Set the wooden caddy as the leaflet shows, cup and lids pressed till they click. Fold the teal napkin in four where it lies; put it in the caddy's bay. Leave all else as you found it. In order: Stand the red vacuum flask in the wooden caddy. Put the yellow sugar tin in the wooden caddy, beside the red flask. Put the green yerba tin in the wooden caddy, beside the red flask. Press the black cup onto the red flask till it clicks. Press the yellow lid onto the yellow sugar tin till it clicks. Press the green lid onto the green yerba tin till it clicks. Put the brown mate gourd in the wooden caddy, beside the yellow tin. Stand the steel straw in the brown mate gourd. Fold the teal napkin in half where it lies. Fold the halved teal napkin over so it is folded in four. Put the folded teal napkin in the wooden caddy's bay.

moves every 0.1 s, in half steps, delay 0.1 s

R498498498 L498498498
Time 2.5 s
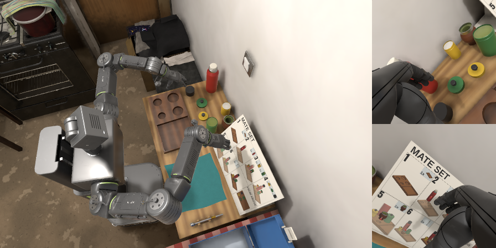C563 R527755350500600500599500515081t513490603i518589604m503590605r489590602l476588586e477704275 L477768441500600500401500485081t513510603i518411604m503410605r489410602l476412586e386745463

L492500505498496498500
L483502515494490496500
L468506532491482489500
L454510547485474485500e435562483
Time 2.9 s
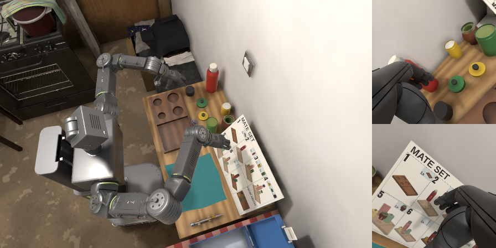C563 R527755350500600500599500515081t513490603i518589604m503590605r489590602l476588586e477704275 L476769443501600498402501482081t513510603i518411604m503410605r489410602l476412586e384746463

L443514558481468483500
L439518562479464482500
L441526564479464482500
L445534566479462480500
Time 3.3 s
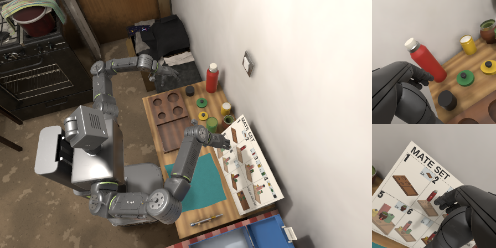C563 R527755350500600500599500515081t513490603i518589604m503590605r489590602l476588586e477704275 L467771452512599489407508465081t513510603i518411604m503410605r489410602l476412586e373757459

L459542569479462480500
L477552570477462480500
L501556568479462480500e474532476
L525558564479462480500
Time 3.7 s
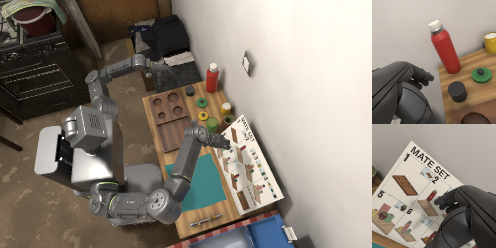C563 R527755350500600500599500515081t513490603i518589604m503590605r489590602l476588586e477704275 L462778463526595481417512445081t513510603i518411604m503410605r489410602l476412586e362768452

L546552558479462480500
L564544549479462480500
L577534540479462480500
L588524533480462478500
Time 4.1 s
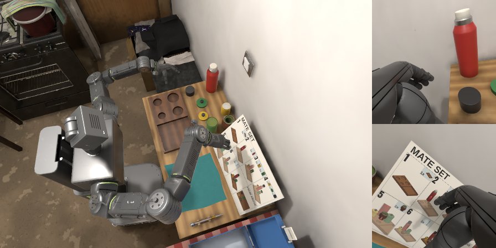C563 R527755350500600500599500515081t513490603i518589604m503590605r489590602l476588586e477705275 L470786472540589477432512427081t513510603i518411604m503410605r489410602l476412586e363771451

L596514525480462478500e570470535
L601504520480462478500
L605496512480462478500
L608488506480462478500
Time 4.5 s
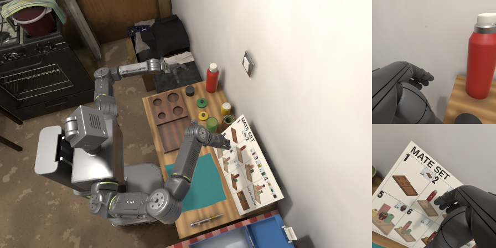C563 R527755350500600500599500515081t513490603i518589604m503590605r489590602l476588586e477704275 L486789477555580477450509414081t513510603i518411604m503410605r489410602l476412586e373767457

L606482506479462480500
L598476509481462481500e629290524
L579476510485466485500
L562480501489476487500
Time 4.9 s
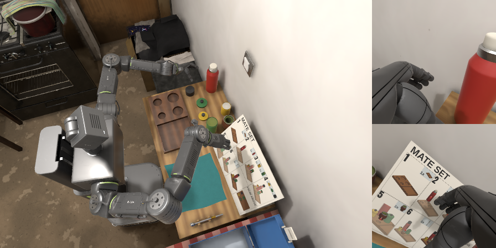C563 R527755350500600500599500515081t513490603i518589604m503590605r489590602l476588586e477704275 L503787479568571482471503404081t513510603i518411604m503410605r489410602l476412586e389748463

L547486492493486491500
hold
hold
hold
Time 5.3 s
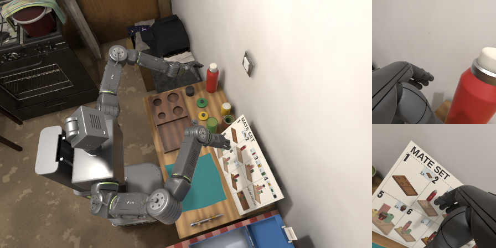C563 R527755350500600500599500515081t513490603i518589604m503590605r489590602l476588586e477705275 L511785479572567484479500402081t513510603i518411604m503410605r489410602l476412586e402731462

hold
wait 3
L496496496
hold
hold
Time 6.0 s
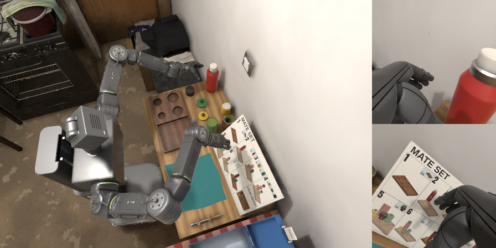C563 R527755350500600500599500515081t513490603i518589604m503590605r489590602l476588586e477705275 L511785479573567485479500402081t513510603i518411604m503410605r489410602l476412586e403731462

hold
L500498496
L517502493
L535506491498500500500
L551510486
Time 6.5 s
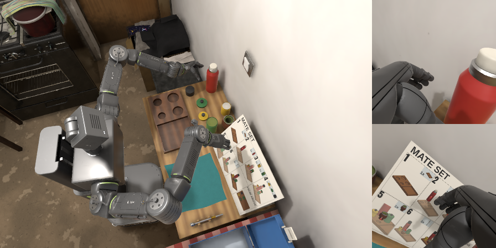C563 R527755350500600500599500515081t513490603i518589604m503590605r489590602l476588586e477705275 L511785479573567485479500402081t513510603i518411604m503410605r489410602l476412586e403731462

L557514484
L559516482500502498500
L558516482t500498501i500502501m500503500r500503500l500502501
L551514484t500496501i500505501m500505500r500505500l500503502
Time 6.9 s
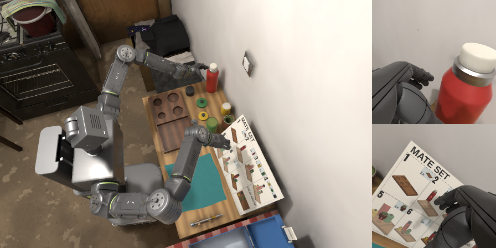C563 R527755350500600500599500515081t513490603i518589604m503590605r489590602l476588586e477705275 L520788477572567484479499402081t513510603i518411604m503410605r489410602l476412586e415727459

L543512485t500496501m500505500r500505500
L527506490t500494500i500505500m500505500r500505500
Lt500494500i500505500m500505500r500505500l500503502
Lt500495500i500505500m500505500r500505500l500504502
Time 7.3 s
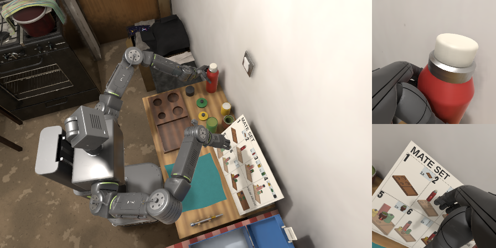C563 R527755350500600500599500515081t513490603i518589604m503590605r489590602l476588586e477705275 L528790475573567483478500402076t513505604i518417605m503416605r490416602l476415587e423728456

Lt500494500i500499500m500505500r500505500
L498498496t500497500m500501500r500505500l501503501
Lt500477500i500513501m500506500r500504500l501505502
Lt503456492i499527500m500513499r500506500
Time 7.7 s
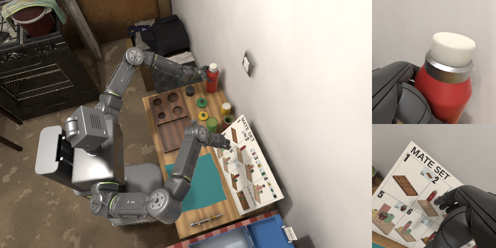C563 R527755350500600500599500515081t513490603i518589604m503590605r489590602l476588586e477705275 L528790475573566483478500402069t513500604i518417605m503419605r490422602l477419590e424728456

L498494498t505441480i499535497m500519498r500509500
L492476493500502500500r500510500
L483452489500504500500t505442478i500534495m501520497l500502501
L466424473500510500500i500534496m501520498e451460508
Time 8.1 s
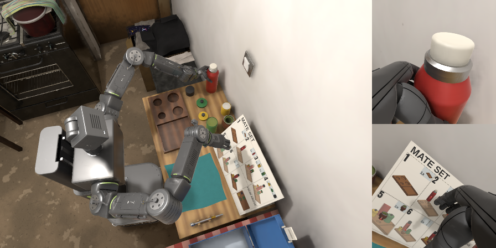C563 R527755350500600500599500515081t513490603i518589604m503590605r489590602l476588586e477705275 L528790474573567483478500402064t513497605i517421605m503420605r489423602l477423591e424727456

L445406458500516500500e425458514
L428404444500522500500e406468519
L417412434500528500500e394486520
L411428425500530500500e390508520
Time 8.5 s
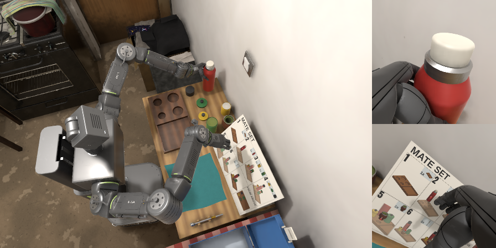C563 R527755350500600500599500515081t513490603i518589604m503590605r489590602l476588586e477704275 L522778469571567478471499404064t512497605i518421605m503420605r489423602l477425592e413722458

L408442421500534498500e390520516
L402460420500536498500e391506506
L395476426500540498500e399470488
L386498445500542500500e406436471
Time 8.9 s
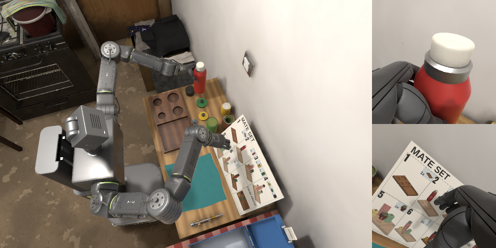C563 R527755350500600500599500515081t513490603i518589604m503590605r489590602l476588586e477704275 L507768458567567467456500410064t512497605i518421605m503420605r489423602l477425592e394723461

L378516469500542500500e411422459
L372532494500542502500
L373542510500544502500
L380548521500546502500
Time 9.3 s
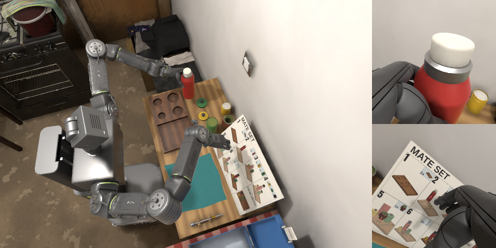C563 R527755350500600500599500515081t513490603i518589604m503590605r489590602l476588586e477704275 L490770450558566453436501423064t512497605i518421605m503420605r489423602l477425592e379714456

L392548526500544500500
L412538521500536500500
L435528517500528500500
L459514509
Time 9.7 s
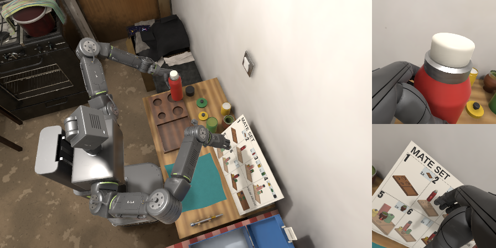C563 R527755350500600500599500515081t513490603i518589604m503590605r489590602l476588586e477705275 L472778453545566440420501440064t512497605i518421605m503420605r489423602l477425592e374707451

L478506504
hold
hold
hold
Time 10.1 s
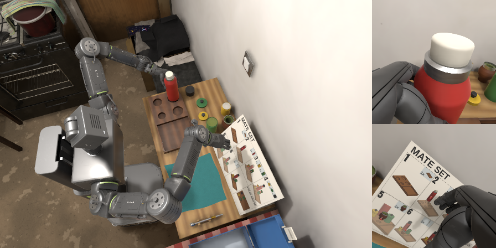C563 R527755350500600500599500515081t513490603i518589604m503590605r489590602l476588586e477704275 L467780454541566437416500446064t512497605i518421605m503420605r489423602l477425592e375706451

L496506500500500502500
L494516500
L496526500
L496528500500500502500
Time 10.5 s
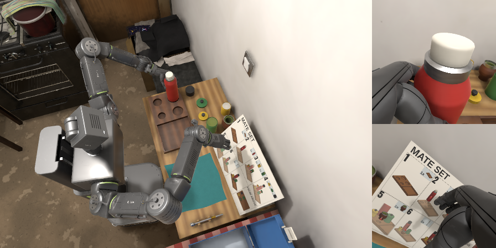C563 R527755350500600500599500515081t513490603i518589604m503590605r489590602l476588586e477704275 L467782455540566437416499446064t512497605i518421605m503420605r489423602l477425592e375707451

L498526498
L496524498
hold
L496506498t507443478i499534496r502510500
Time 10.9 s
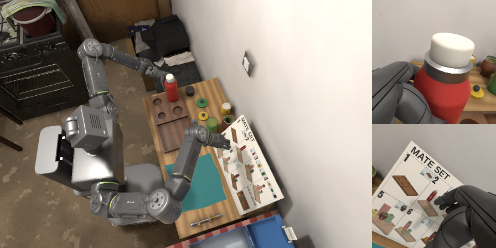C563 R527755350500600500599500515081t513490603i518589604m503590605r489590602l476588586e477704275 L467787455539567437416499446064t512497605i518421605m503420605r489423602l477425592e376710453

hold
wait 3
L498500496t502468495i499518500m500510499r501505500
Lt499500500i500500501m500501500r500500501
Lt500501500i500499500m500499500r500499500l500499500
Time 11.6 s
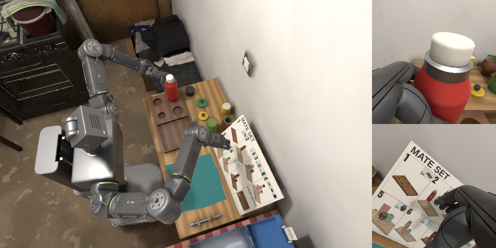C563 R527755350500600500599500515081t513490603i518589604m503590605r489590602l476588586e477704275 L467788455540567437416499446065t513498605i518421605m503420605r490423602l477425592e375712454

Lt500501500i500499500m500498500r500498500l500498499
Lt500501500i500499500m500498500r500498500l500497499
L498498498t500501500i500498500m500498500r500497500l500496499
Lt500509499i500494499m500493500r500491500l500493497
Lt500510499i500492498m500493500l499490495
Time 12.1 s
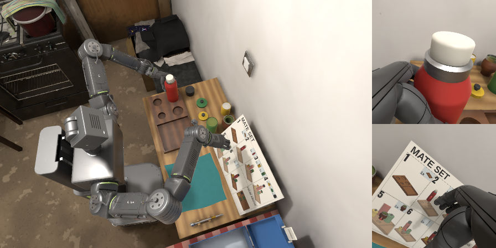C563 R527755350500600500599500515081t513490603i518589604m503590605r489590602l476588586e477705275 L467788455540567437416499446072t513501604i518417605m503417605r489420602l477423591e376712454

Li500495499r500493500
Li500499500
Ll499495497
hold
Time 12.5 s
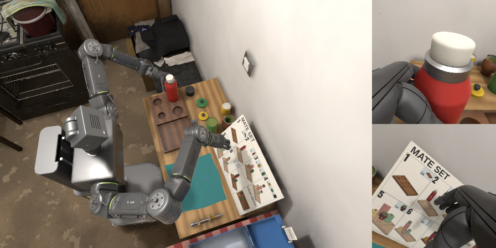C563 R527755350500600500599500515081t513490603i518589604m503590605r489590602l476588586e477705275 L467788455539567437416499446081t513511603i518410604m503410605r489410602l477416588e376712454

L492496505
L482490521
L473484538
L466478554
L461476561
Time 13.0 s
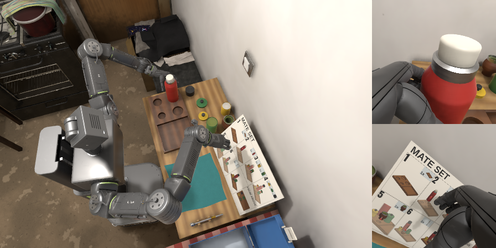C563 R527755350500600500599500515081t513490603i518589604m503590605r489590602l476588586e477705275 L465787457540567437416499446081t513511603i518411604m503410605r489410602l477415587e376710453

L459474565
L461476559
L466480550
L475484534
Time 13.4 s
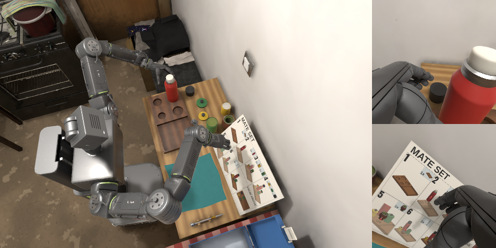C563 R527755350500600500599500515081t513490603i518589604m503590605r489590602l476588586e477705275 L459784468540567437416499446081t513511603i518411604m503410605r489410602l477415587e376707451

hold
L493494508
hold
hold
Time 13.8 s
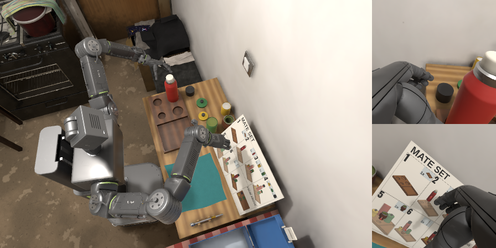C563 R527755350500600500599500515081t513490603i518589604m503590605r489590602l476588586e477705275 L456782472540567437416499446081t513511603i518411604m503410605r489410602l477415587e377706451

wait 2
Lr500501500
Li501500500m501500500r500518501l500502501
Li502500500m502500500r501545489l503529503
Lr502552463l505549487
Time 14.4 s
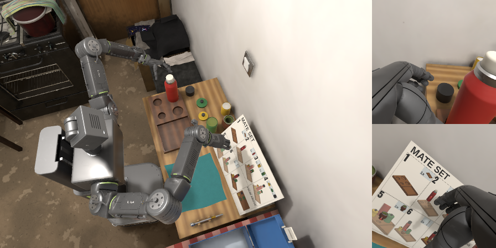C563 R527755350500600500599500515081t513490603i518589604m503590605r489590602l476588586e477705275 L456782472539567437416499446081t513511603i518411604m504410605r489423603l477418589e377706451

Lr502533455l505544466
Lr501510468l501520462
hold
Lr500500496l501500494
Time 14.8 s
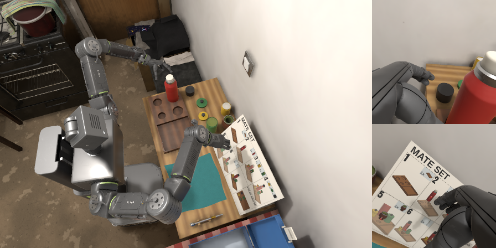C563 R527755350500600500599500515081t513490603i518589604m503590605r489590602l476588586e477705275 L456782472539567437416499446081t513511603i520411604m505410605r491466558l482468555e377706451

Ll501500498
R498488498e502490502 L498488498e498496504
R498472498e502474502 L498470498e498478504
R498454498e502456502 L498454498l500500499e498460502
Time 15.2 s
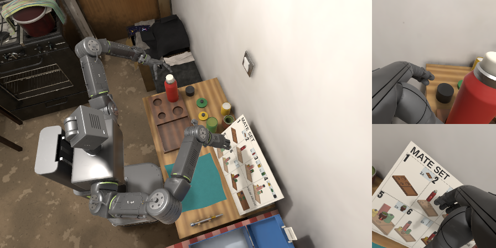C563 R527754350500600500599500515081t513490603i518589604m503590605r489590602l476588586e477704275 L456781472539567437416499446081t513511603i520411604m505410605r491467556l482467551e377705451

R496446496e500448502 L498446498l500500499e500450502
R498450496e500450502 L498450496e502454502
R498466496e502466502 L498464496e502468502
R498482498
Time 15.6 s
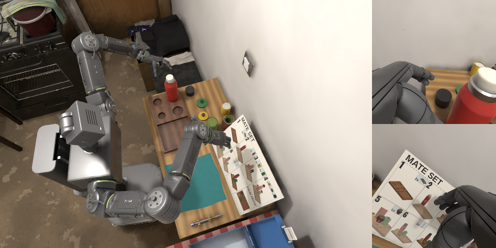C563 R527746350500600500599500515081t513490603i518589604m503590605r489590602l476588586e477697275 L456773472539567437416499446081t513511603i520411604m505410605r491467556l482467551e376698451

hold
hold
hold
L498474498
L498450498
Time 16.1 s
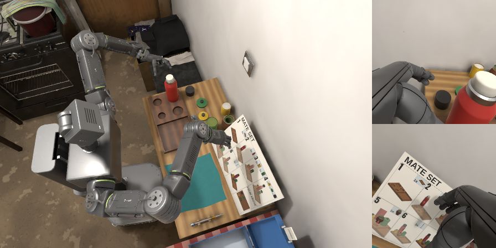C563 R527745350500600500599500515081t513490603i518589604m503590605r489590602l476588586e477695275 L456772472539567437416499446081t513511603i520411604m505410605r491467556l482467551e376696451

L497428492
L498418478500498500500t500499500i500501500m500501500
L498422446502492502500
L501430410502488504500i500501501
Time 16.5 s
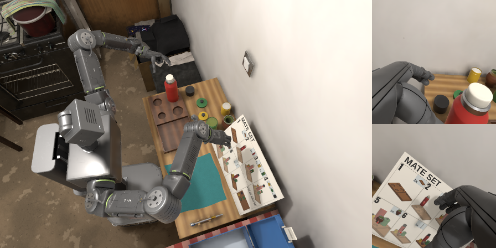C563 R527745350500600500599500515081t513490603i518589604m503590605r489590602l476588586e477694275 L456763471540567437416499446081t513511603i520411604m505411605r491467556l482467550e375690447

L507446380504482504500t500499500
L516464365504480506500t500498501i500502501m500502500
L533486362504478506500t500499501
L550508369503478508500t500498501
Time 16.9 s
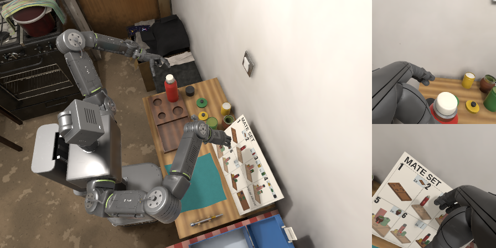C563 R527745350500600500599500515081t513490603i518589604m503590605r489590602l476588586e477694275 L458753455544569442421498438081t513509603i520412605m505412605r491467556l482467550e370680435

L571528385503476508500i500501500m500501500
L586542400503474508500t500498500i500502500m500502500e520612608
L600550419505474508500t500494502m500503501l500500499e566638629
L607552436505472508500t500498500i500501500m500502500e609656627
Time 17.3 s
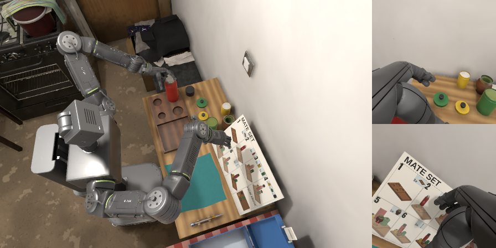C563 R527745350500600500599500515081t513490603i518589604m503590605r489590602l476588586e477695275 L469757436547572449430495429080t513507604i520415605m505414605r491467556l482467550e367687441

L594542457506474504500
L572532473504478504500
L553524484504484502500
L545522487502486502500
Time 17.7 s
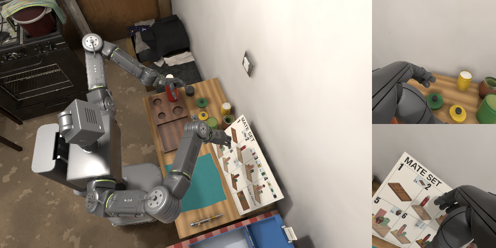C563 R527745350500600500599500515081t513490603i518589604m503590605r489590602l476588586e477694275 L485765429550576458440495420076t513505604i519416605m505416605r491467556l482467550e382710458

L543522493502486500500e561734519
L548528498502482502500t500499500i500502500m500502500e577778488
L567540495502478506500e605736464
L588548483503476508500t500498500i500502500m500503500e629628464
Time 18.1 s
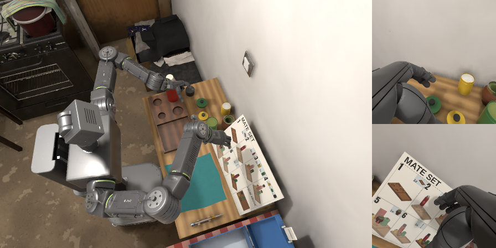C563 R527745350500600500599500515081t513490603i518589604m503590605r489590602l476588586e477694275 L492768428553577463447495415076t513505604i519416605m505416605r491467556l482467550e392741463

L604550476505474510500t500492501i500503500m500504500e640520475
L610548480507472509500t500499500i500501500m500501500e638454482
L613550495509468509500i501501500e636428476
L618552505509464511500t500502499m501500500e641424461
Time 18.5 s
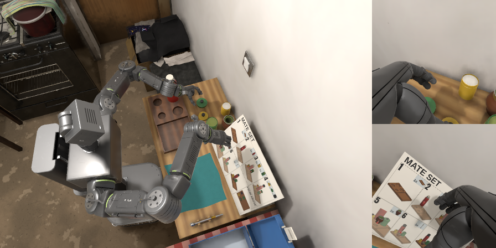C563 R527745350500600500599500515081t513490603i518589604m503590605r489590602l476588586e477694275 L508777426553580470460493409067t513500605i519420605m505420605r491467556l482467550e413755458

L623554511511460511500e643432443
L629552514511458511500e644450421
L627550516511458511500e642462402
L623546515511460511500e635472386
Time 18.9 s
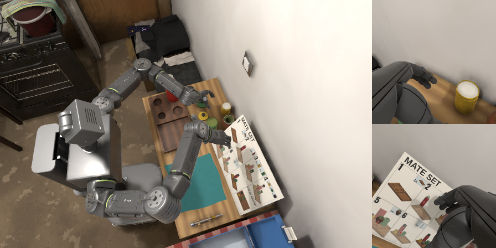C563 R527745350500600500599500515081t513490603i518589604m503590605r489590602l476588586e477694275 L527787427551584484479495402069t513502604i520420605m506420605r491467556l482467550e436745451

L605538514509464509500e611476388
L581526512508470507500e586484398
L551512512506480502500e558490426
L525504510e529490458
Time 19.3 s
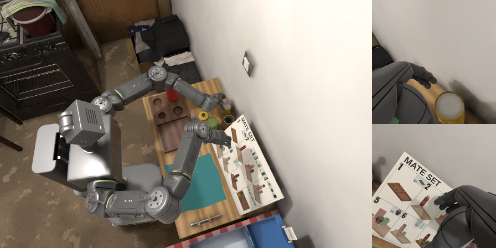C563 R527745350500600500599500515081t513490603i518589604m503590605r489590602l476588586e477694275 L546794429547588498499498400069t513502604i520420605m506420605r491467556l482467550e455741434

Le513496481
hold
hold
L498498500
